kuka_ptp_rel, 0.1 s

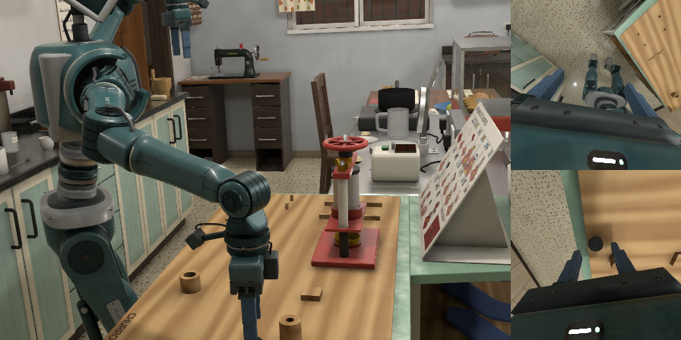R joints 115 104 -126 48 -87 78 -29, 159 -783 951, -1 0 -100, 42 91 0, 54. L joints 143 43 -103 113 -45 98 -111, 316 157 1295, 0 0 -100, 0 -100 0, 110. Torso joints 482. Base. Camera -119 -1615 1442, 33 91 -27, 93 -35 -6

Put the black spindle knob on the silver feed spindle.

R: PTP_REL {A1 0.58, A2 -0.58, A3 -2.87, A4 -0.84, A5 1.82, A6 -1.50, A7 -0.41}
L: PTP_REL {A1 -0.02, A2 -0.05, A3 -0.01, A4 -0.04, A5 0.00, A6 0.00, A7 0.00}
